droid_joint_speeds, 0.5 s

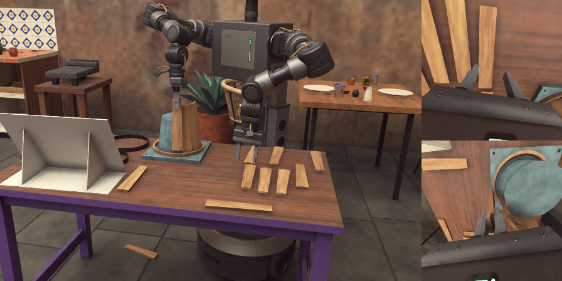R joints 107 -1 -109 93 -65 12 46, 509 18 981, 7 8 -99, -66 -75 -11, 13. L joints 91 52 -121 116 -58 -10 -1, 420 337 819, 0 -8 -100, 48 -88 7, 54. Torso joints 742. Base. Camera 1495 1272 1380, -65 -69 -33, -73 68 2

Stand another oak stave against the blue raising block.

[0.00, 0.00, 0.00, 0.00, 0.00, 0.01, 0.00, 1.00, 0.00, -0.05, -0.07, -0.03, -0.03, -0.06, 0.26, 0.51, -0.003, 0.000, 0.000, 0.000]
